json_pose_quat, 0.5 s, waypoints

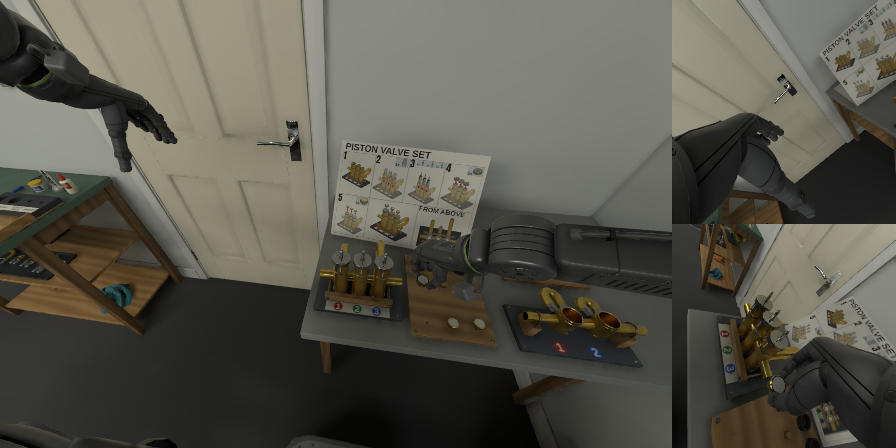R 432 -118 155, -1 -1 -100, 75 66 -1, 10, tips 13 22 104, 13 53 105, 5 37 54, -8 33 49, -18 33 44. L 445 368 386, 0 0 -100, -100 0 0, 81, tips 13 10 103, 18 -89 104, 3 -90 105, -11 -90 102, -24 -88 86. Base. Camera 135 13 560, 72 11 -68, 15 -99 0
{"right": {"position": [0.432, -0.118, 0.155], "rotation": [0.001, -0.413, -0.911, 0.004], "gripper": 0.010, "thumb": [0.013, 0.022, 0.104], "index": [0.013, 0.053, 0.105], "middle": [0.005, 0.037, 0.054], "ring": [-0.008, 0.033, 0.049], "little": [-0.018, 0.033, 0.044]}, "left": {"position": [0.445, 0.368, 0.386], "rotation": [0.001, 0.707, -0.707, -0.001], "gripper": 0.081, "thumb": [0.013, 0.010, 0.103], "index": [0.018, -0.089, 0.104], "middle": [0.003, -0.090, 0.105], "ring": [-0.011, -0.090, 0.102], "little": [-0.024, -0.088, 0.086]}, "base": [0.000, 0.000, 0.000]}

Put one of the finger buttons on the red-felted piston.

{"right": {"position": [0.459, -0.003, 0.213], "rotation": [0.000, -0.323, -0.946, 0.002], "gripper": 0.000, "thumb": [0.015, 0.035, 0.101], "index": [0.015, 0.041, 0.101], "middle": [0.005, 0.038, 0.053], "ring": [-0.008, 0.034, 0.048], "little": [-0.018, 0.035, 0.043]}, "left": {"position": [0.446, 0.369, 0.386], "rotation": [0.002, 0.707, -0.707, 0.000]}}
